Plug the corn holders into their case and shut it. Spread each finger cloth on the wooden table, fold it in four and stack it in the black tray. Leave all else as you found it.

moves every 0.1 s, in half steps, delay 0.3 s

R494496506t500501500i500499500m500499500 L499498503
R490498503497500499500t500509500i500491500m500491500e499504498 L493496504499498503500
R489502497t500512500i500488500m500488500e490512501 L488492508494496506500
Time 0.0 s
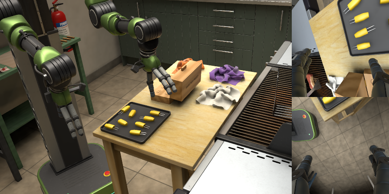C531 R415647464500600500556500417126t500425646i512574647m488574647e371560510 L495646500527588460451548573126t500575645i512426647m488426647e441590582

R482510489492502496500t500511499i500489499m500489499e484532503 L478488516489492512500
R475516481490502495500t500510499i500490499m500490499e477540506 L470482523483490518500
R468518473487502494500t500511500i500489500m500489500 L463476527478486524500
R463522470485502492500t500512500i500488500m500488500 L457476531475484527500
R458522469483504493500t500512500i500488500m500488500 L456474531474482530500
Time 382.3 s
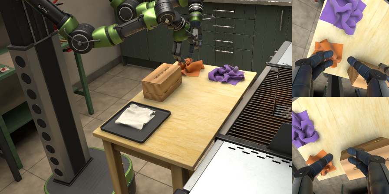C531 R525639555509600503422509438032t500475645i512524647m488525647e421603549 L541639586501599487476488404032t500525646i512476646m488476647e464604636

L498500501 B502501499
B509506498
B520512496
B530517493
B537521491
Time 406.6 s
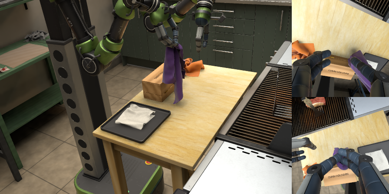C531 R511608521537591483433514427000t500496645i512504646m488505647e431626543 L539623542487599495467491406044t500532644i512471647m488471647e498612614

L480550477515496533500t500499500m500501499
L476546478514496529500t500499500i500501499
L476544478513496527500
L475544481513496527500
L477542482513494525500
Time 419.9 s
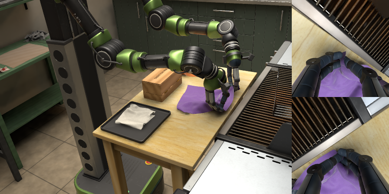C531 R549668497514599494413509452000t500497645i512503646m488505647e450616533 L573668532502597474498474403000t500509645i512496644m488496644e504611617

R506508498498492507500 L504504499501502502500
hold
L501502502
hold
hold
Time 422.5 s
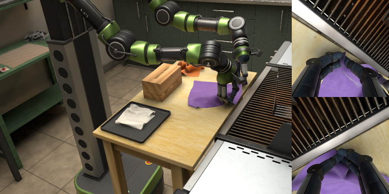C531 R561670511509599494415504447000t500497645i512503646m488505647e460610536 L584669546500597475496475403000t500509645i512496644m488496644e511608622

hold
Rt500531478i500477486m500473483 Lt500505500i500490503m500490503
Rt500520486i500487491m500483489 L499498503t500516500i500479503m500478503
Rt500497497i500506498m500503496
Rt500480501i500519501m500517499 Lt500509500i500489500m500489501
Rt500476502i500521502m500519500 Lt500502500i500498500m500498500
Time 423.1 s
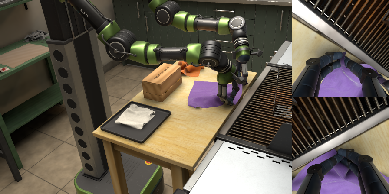C531 R562670511509599494415504447000t500497645i512503646m488505647e460610536 L584669546500597475496475403000t500510645i512495645m488495644e511608622

Rt500479502i500517502m500517501
Rt500492501i500507501m500507501 Li500501500
Rt500499500
hold
R496496499i500499500m500499500
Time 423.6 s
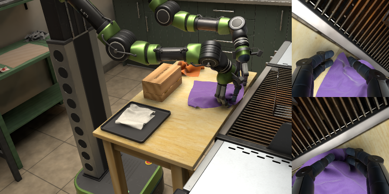C531 R562670511509599494415504447030t500476645i512523646m488523646e460610536 L584669546500597475496475403029t500524645i512478647m488477647e511608622

L499498503
hold
R496496499 L499496504
hold
R497496499
R497498499 L497498503
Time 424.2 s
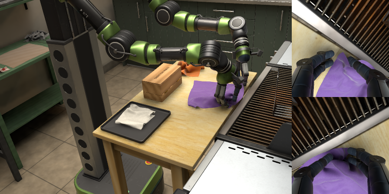C531 R561670511509599494415504447033t500474645i512524647m488524647e460610536 L584669547500597475496475403029t500523645i512478647m488477647e511608622

R497496497 L499496504
R496484499 L507488508
R496468499 L517478513
R491454499502502499500 L518464515502498499500
R487446498 L514454517504496499500
R476436497504504499500 L501438515506492498500
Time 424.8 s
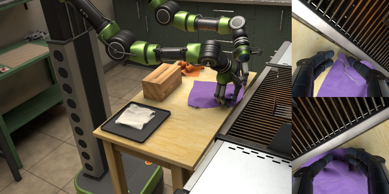C531 R561669510509599494415504447033t500474645i512524647m488524647e460610536 L585669547500597475496475403029t500523645i512478647m488477647e511608622

R470430497505506496500 L490428516508490498500
R467434496505508496500 L485428511508490498500
R472446497 L484440509508490498500
R480466498502504499500 L489462506
hold
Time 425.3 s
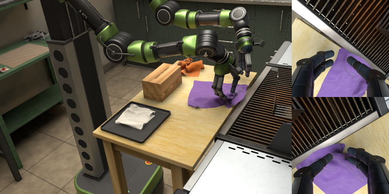C531 R558657509510599496414507449032t500474645i512524647m488524647e456613536 L587657551502598478500478402028t500523645i512478647m488478647e510610624

L499494503
hold
hold
hold
hold
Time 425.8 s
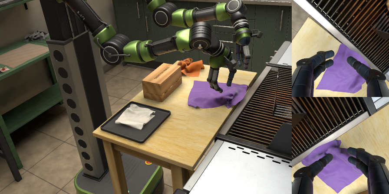C531 R555651509511599497413508452032t500474645i512524647m488524647e455614536 L586651552504598481504481402028t500523645i512478647m488478647e509610624

L496498501
L496498501
R498498501 L496498501
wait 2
R502500499t500508500i500495500m500495500 L481498500502500499500t500495500i500505500m500505500
R508504498499496498500t500510500 L463498497502502499500
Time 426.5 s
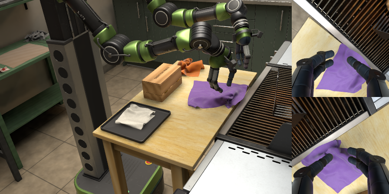C531 R555651509511599497413508452032t500474645i512524647m488524647e455614536 L586651552504598481504481402028t500523645i512478647m488478647e509610624

R517510494499494496500t500504500i500495500m500495500 L436498496506506500500t500495500i500505500m500505500
R524514490498490494500t500504500i500494500m500495500 L411498493509508501500t500498500i500502500m500502500
R530520488498488492500m500495500 L389500490511510501500t500492497i500507498m500506498
R532524487498488492500t500504499i500497499m500497499 L379502485511510503500t500498500i500503500m500503500
R530526490498490492500t500512496i500491497m500491497 L376506474511512503500t500493497i500506498m500506498
R525526492498492494500t500503499i500497499m500497499 L378510462511512503500t500501502i500499501m500500501
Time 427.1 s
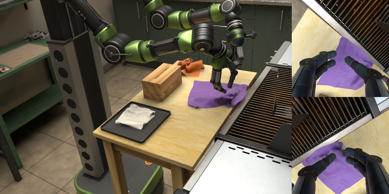C531 R558653508512599497414509449019t500482645i512518647m488519647e457613535 L577651551504599484501484401018t500518645i512483647m488483647e503614624

R516524497499494496500t500506497i500494498m500494498 L388518446509510503500t500495499i500504499m500504499
R508520499t500494503i500503502m500503502 L397524435509510501500t500503502i500498501m500498501
R503514501499498498500 L407528428509508501500
R501510502 L410528424509508501500
R499510503i500502500 L414530425509508501500
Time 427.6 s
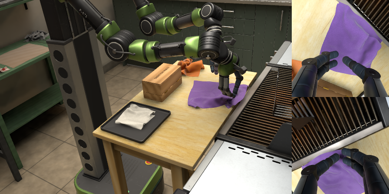C531 R564658506517599497419512443004t500490643i512511645m488511645e461609533 L553653545501600491494491401008t500513645i512488646m488487646e491620624

R499516503t500499500 L421532427507508502500
R497528505 L438542438504506501500
R496536506 L457550453503504501500
R496538508 L475554468
R496536508 L487548479
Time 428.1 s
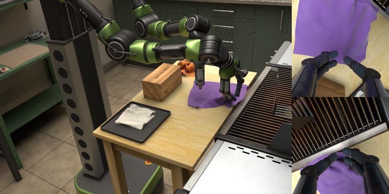C531 R564662506517598496419512442012t500485646i512514646m488514647e461609533 L534660529500600498488498401012t500515646i512486646m488486646e485619617

R496530508 L492536490
R497520505 L495524497
R497510505 L498512501
hold
hold
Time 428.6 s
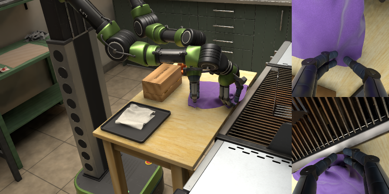C531 R564669507517598497419512442013t500484646i512514646m488514647e461609533 L529670522499600500486500401012t500515646i512486646m488486646e484617613

hold
Lt500501500
hold
R495500497 L495500504500502500500i500499500
R491500490 L487500506500506500500
R486500483 L482500508500510500500
R483500480 L477500507500512500500
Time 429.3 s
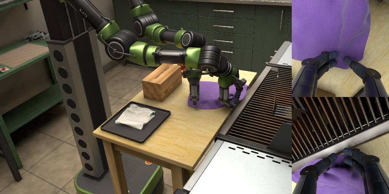C531 R564671507517598496419512442012t500484646i512514646m488514646e461609533 L528671522500600499486499401012t500515645i512486646m488486646e484617613

R482498478m500503501 L475500508500514500500
R482498477 L475500508500514500500
R482498477m500504501 L475500508500514500500
R482500477 L475500508500512500500i500499501
R482500478 L475500508500512500500
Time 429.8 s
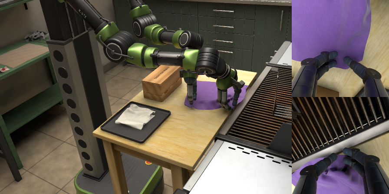C531 R561671503517598497419512442012t500484646i512514646m488513646e459610532 L525671523500600499479499402013t500516645i512486646m488486646e483618614

R482500478m500503501 L475500508500512500500m500499501
R482500478 L475500508500514500500
R482500478 L475502508500514500500
R482500477 L475502508500514500500
R482500477m500504502 L475502508500512500500
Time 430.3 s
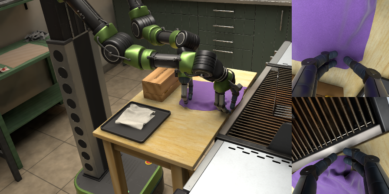C531 R558671498517598497419512442012t500484646i512514646m488514646e457611530 L520671524500600499469499405013t500516645i512485647m488485647e481620616

R482500478 L475502508500512500500
R482500478 L475502508500512500500
R486500482 L479502507501510502500
Lm500499500
L493502504
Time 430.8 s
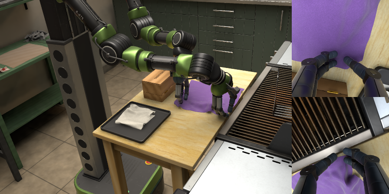C531 R555671493517598497419512442012t500484646i512514646m488514646e456611528 L515671525500600499461499408013t500516645i512485647m488486647e479621617

L497502503500502500500
Rm500504501
Li500499500
L497502503
Rm500504502 L493500504
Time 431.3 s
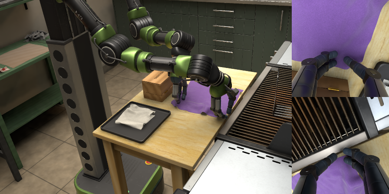C531 R553671491517598497419512442013t500484646i512514646m488514647e455611527 L513671526500600499457499410013t500516645i512486647m488486647e478621618

R499498503 L490498508
R497490503 L490490508
R495482504 L494482506
R497480503 L497480503
Rm500499499 Li500501500
Rm500497498
